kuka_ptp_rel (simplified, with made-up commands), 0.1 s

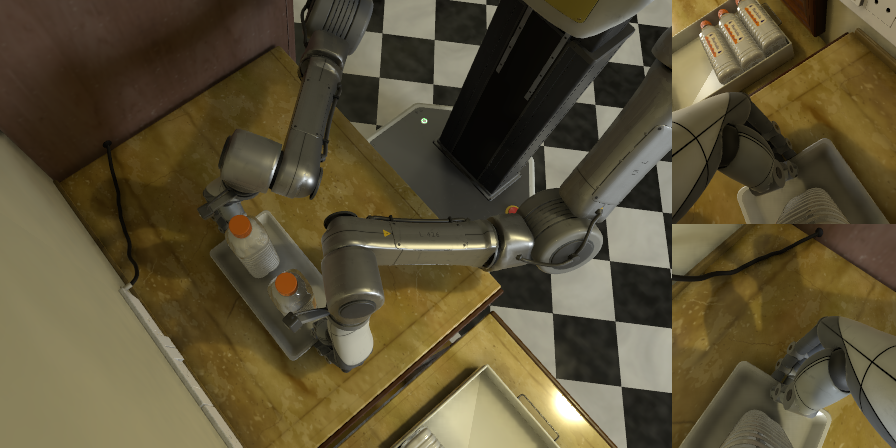R joints 31 1 -31 80 3 -102 128, 643 -58 801, 15 45 -88, 8 -89 -44, 0, tips 17 43 133, 25 60 135, 7 58 133, -11 55 130. L joints 26 13 -27 88 10 -101 122, 643 184 800, 15 -45 -88, -8 -89 44, 0, tips 17 -41 133, 23 -58 136, 6 -56 134, -11 -54 130. Torso joints 798. Camera 739 284 1736, -25 -24 -94, -77 63 4

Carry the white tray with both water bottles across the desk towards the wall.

R: PTP_REL {A1 2.06, A2 0.83, A3 -1.45, A4 -2.82, A5 2.42, A6 1.82, A7 1.18}
L: PTP_REL {A1 1.73, A2 0.06, A3 -0.14, A4 -3.18, A5 0.80, A6 1.70, A7 -0.60}
SET_torso({t1 1.0})
